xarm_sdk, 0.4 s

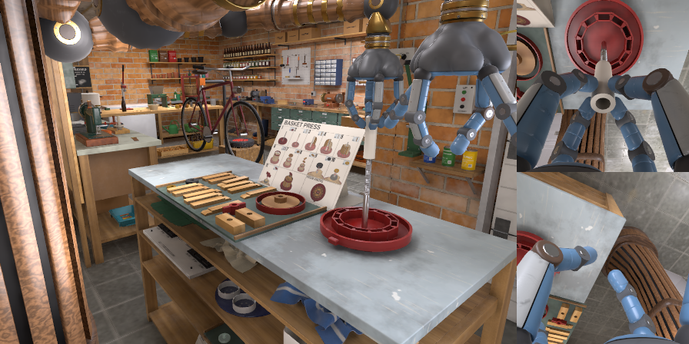R 456 -498 330, 0 0 -100, -90 43 0, 28, tips 0 -24 179, 143 0 160, 0 24 179, -146 0 157. L 685 -219 323, 1 1 -100, 67 -74 0, 25, tips 0 23 178, 22 0 179, 0 -21 179, -22 0 179. Base. Camera -117 -721 439, 61 74 -27, 77 -64 -2
right.set_servo_cartesian([455.7, -498.0, 330.2, 180.0, 0.2, -115.3])
right.set_gripper_position(121)
right.move_thumb(0.0, -23.8, 178.7)
right.move_index(142.9, 0.0, 160.3)
right.move_middle(0.0, 23.6, 178.8)
right.move_ring(-146.5, 0.0, 157.1)
left.set_servo_cartesian([685.2, -219.2, 322.6, -179.9, -0.6, 42.1])
left.set_gripper_position(107)
left.move_thumb(0.0, 22.7, 178.0)
left.move_index(22.3, 0.3, 178.8)
left.move_middle(0.3, -21.4, 178.9)
left.move_ring(-21.6, 0.2, 178.9)
base.move(0.0, 0.0, 0.0)

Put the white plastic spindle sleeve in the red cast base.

right.set_gripper_position(122)
right.move_thumb(0.0, -24.2, 178.5)
right.move_index(147.3, 0.0, 156.0)
right.move_middle(0.0, 23.9, 178.9)
right.move_ring(-147.2, 0.0, 157.0)
left.set_servo_cartesian([686.1, -218.2, 253.5, -187.4, 6.8, 41.8])
left.set_gripper_position(42)
left.move_thumb(0.0, 16.5, 174.9)
left.move_index(10.7, 1.8, 173.3)
left.move_middle(1.3, -10.5, 172.9)
left.move_ring(-9.0, -0.6, 172.5)
